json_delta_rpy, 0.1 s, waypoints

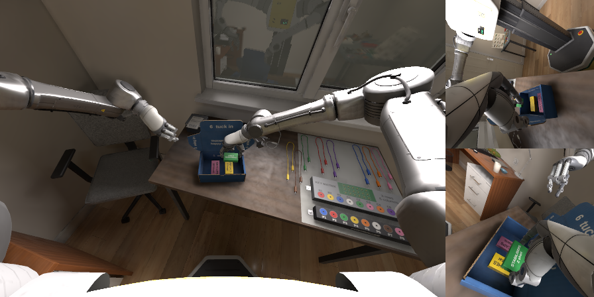R 596 -42 122, 0 0 -100, 5 100 0, 42, tips 12 12 134, 16 93 136, 7 48 68, -11 47 60. L 618 216 240, 32 -46 -83, 81 58 0, 20, tips 14 -25 134, 17 -76 135, 7 -47 80, -11 -43 72. Base. Head 0 49. Camera 135 1 706, 66 0 -75, 0 -100 0

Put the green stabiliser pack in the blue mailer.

{"right": {"position": {"x": 0.2, "y": 21.1, "z": -74.6}, "rotation": {"roll": 0.3, "pitch": 0.2, "yaw": 3.5}, "grip": 0.26, "thumb": {"thumb_x": -0.1, "thumb_y": 11.2, "thumb_z": 0.0}, "index": {"index_x": 1.1, "index_y": -10.6, "index_z": -0.5}, "middle": {"middle_x": 0.0, "middle_y": 0.0, "middle_z": -0.1}, "ring": {"ring_x": 0.0, "ring_y": 0.1, "ring_z": 0.0}}, "left": {"position": {"x": 0.0, "y": 0.0, "z": 0.1}, "thumb": {"thumb_x": -0.3, "thumb_y": -0.2, "thumb_z": 0.0}, "index": {"index_x": -0.3, "index_y": -0.1, "index_z": -0.4}, "middle": {"middle_x": -0.1, "middle_y": 0.1, "middle_z": -0.2}, "ring": {"ring_x": 0.0, "ring_y": 0.0, "ring_z": 0.3}}, "base": {"forward": 0.0, "left": -0.1, "turn_left": 0.0}, "head": {"pan": 0.1, "tilt": 0.0}}
